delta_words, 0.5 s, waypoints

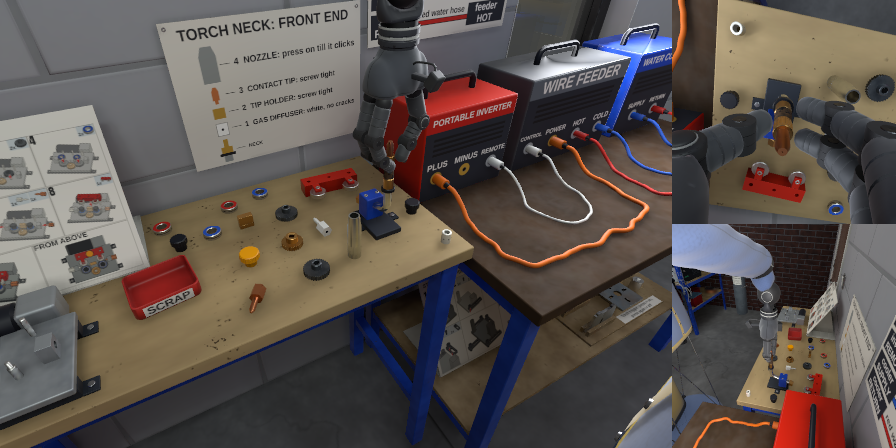R 87 320 618, 0 100 0, -82 0 -57, 19, tips 0 -22 177, 15 20 178, -15 21 178. Base. Camera 1320, -2 60 80, 100 3 0

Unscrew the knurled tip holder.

R left 8 cw 55 close 12t500504500i500492500m500491500 B500500500
